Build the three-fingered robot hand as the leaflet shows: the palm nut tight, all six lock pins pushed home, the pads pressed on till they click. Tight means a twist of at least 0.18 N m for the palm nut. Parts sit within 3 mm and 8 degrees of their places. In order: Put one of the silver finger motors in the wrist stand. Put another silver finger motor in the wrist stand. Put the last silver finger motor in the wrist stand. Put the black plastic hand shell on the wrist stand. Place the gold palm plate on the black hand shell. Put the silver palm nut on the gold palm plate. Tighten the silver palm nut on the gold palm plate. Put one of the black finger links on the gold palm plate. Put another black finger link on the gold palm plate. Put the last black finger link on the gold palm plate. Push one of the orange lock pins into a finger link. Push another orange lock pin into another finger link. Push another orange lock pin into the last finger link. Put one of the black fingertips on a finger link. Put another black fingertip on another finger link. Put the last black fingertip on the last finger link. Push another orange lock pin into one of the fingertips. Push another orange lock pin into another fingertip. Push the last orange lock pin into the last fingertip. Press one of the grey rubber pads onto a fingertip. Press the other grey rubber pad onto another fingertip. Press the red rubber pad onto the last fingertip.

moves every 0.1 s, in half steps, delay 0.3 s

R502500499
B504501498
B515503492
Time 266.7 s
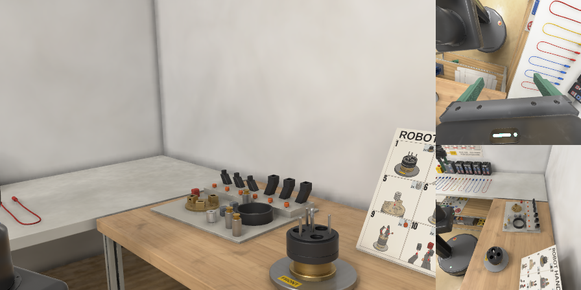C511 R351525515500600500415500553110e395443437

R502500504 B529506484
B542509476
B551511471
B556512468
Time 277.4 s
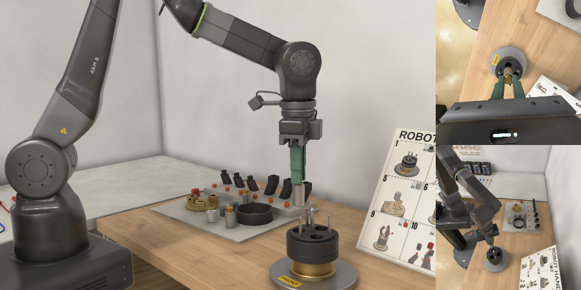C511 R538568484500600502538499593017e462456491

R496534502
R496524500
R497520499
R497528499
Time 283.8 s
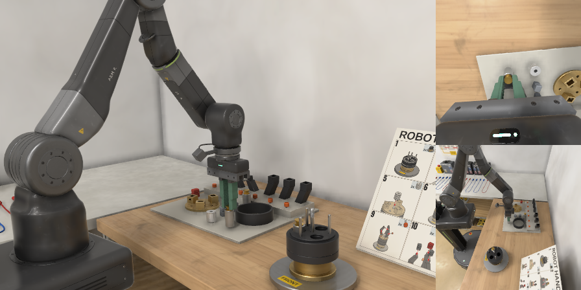C511 R503599551500600500433500574017e456463528

R551448424500504500500
R557450415
R559452409500502500500
R561454408499504498500
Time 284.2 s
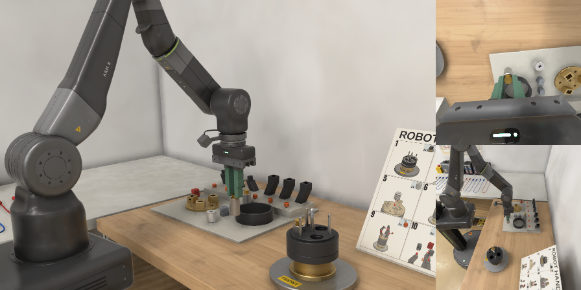C511 R510588542500600500434500575017e455458518

R561454408499504498500
R561454408
R561454408498504501500
R562454410
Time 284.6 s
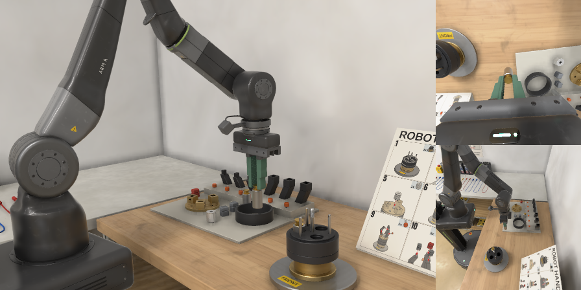C511 R523578522500600501436499576017e458456506

R558456412499504498500
R556460415
R548470426
R539482440
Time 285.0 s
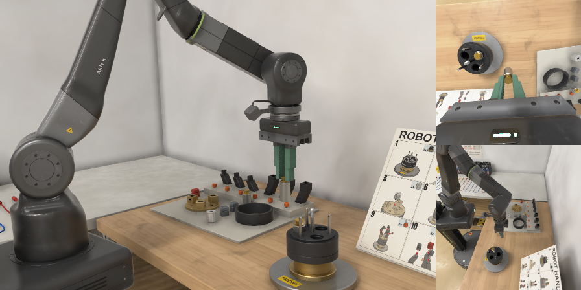C511 R537568502499600500437499578017e462457498

R526494458498502501500
R515504477
R504508491
hold
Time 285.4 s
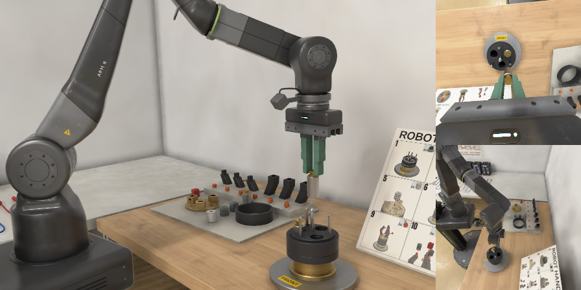C511 R548563487500600500438500579017e468459492

R497500499
hold
hold
hold
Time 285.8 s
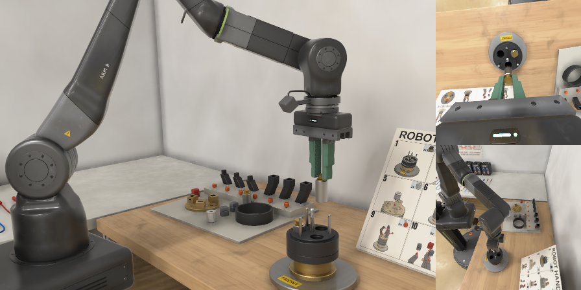C511 R549565485499600500439500579017e469460492

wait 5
R496496500
hold
hold
hold
R498512501
R496526502502500499500
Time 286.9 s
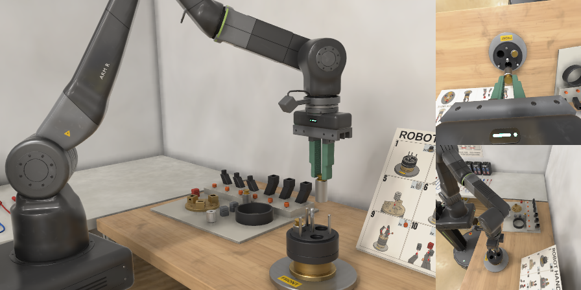C511 R549565485499600500439500579017e469460492

R496544502
R497554499
R498550501
R498534501
